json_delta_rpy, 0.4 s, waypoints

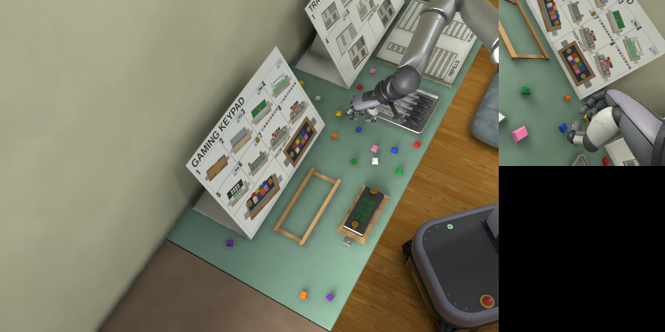R 419 -275 70, 0 0 -100, 88 -47 0, 8, tips 14 24 90, 15 52 91, 5 37 62, -8 34 55. Base. Camera 816 546 1312, -4 -53 -85, -97 24 -10

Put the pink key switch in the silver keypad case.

{"arm": {"position": {"x": -79.0, "y": -128.9, "z": -0.1}, "rotation": {"roll": 0.0, "pitch": -0.1, "yaw": -5.3}, "grip": 0.08, "thumb": {"thumb_x": 0.1, "thumb_y": 0.6, "thumb_z": 0.0}, "index": {"index_x": -0.1, "index_y": 1.2, "index_z": 0.1}, "middle": {"middle_x": 0.0, "middle_y": 0.2, "middle_z": 0.4}, "ring": {"ring_x": -0.1, "ring_y": 0.1, "ring_z": 0.3}}, "base": {"forward": 0.1, "left": 0.1, "turn_left": 0.0}}
